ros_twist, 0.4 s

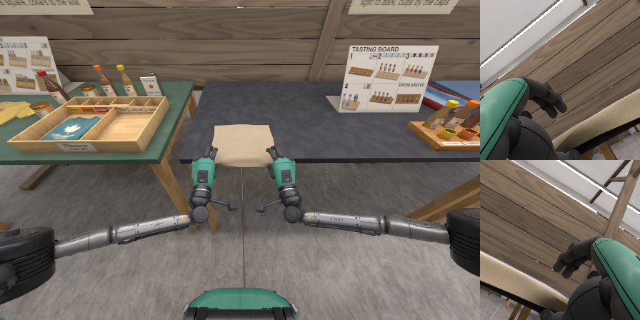R 571 -113 6, 89 18 -42, 43 0 90, 50, tips 15 15 124, 24 79 125, 6 79 125, -10 40 67, -21 39 60. L 573 99 7, 91 -5 -41, -41 0 -91, 50, tips 15 -14 124, 23 -79 126, 6 -80 125, -10 -41 66, -22 -39 60. Base. Head 0 38. Camera 153 0 448, 68 0 -73, 0 -100 0

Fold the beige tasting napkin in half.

right_twist: {linear: {x: -0.008, y: -0.001, z: 0.028}, angular: {x: 0.00, y: 0.00, z: 0.00}}
right_gripper: {position: 0.050}
right_thumb: {thumb_x: 0.000, thumb_y: 0.000, thumb_z: 0.000}
right_index: {index_x: 0.000, index_y: 0.000, index_z: 0.000}
right_middle: {middle_x: 0.000, middle_y: 0.000, middle_z: 0.000}
right_ring: {ring_x: 0.000, ring_y: 0.000, ring_z: 0.000}
right_little: {little_x: 0.000, little_y: 0.000, little_z: 0.000}
left_twist: {linear: {x: -0.010, y: 0.000, z: 0.025}, angular: {x: 0.00, y: 0.00, z: 0.00}}
left_gripper: {position: 0.050}
left_thumb: {thumb_x: 0.000, thumb_y: 0.000, thumb_z: 0.000}
left_index: {index_x: 0.000, index_y: 0.000, index_z: 0.000}
left_middle: {middle_x: 0.000, middle_y: 0.000, middle_z: 0.000}
left_ring: {ring_x: 0.000, ring_y: 0.000, ring_z: 0.000}
left_little: {little_x: 0.000, little_y: 0.000, little_z: 0.000}
cmd_vel: {linear: {x: 0.000, y: 0.000}, angular: {z: 0.000}}
head: {pan: 0.00, tilt: 0.00}
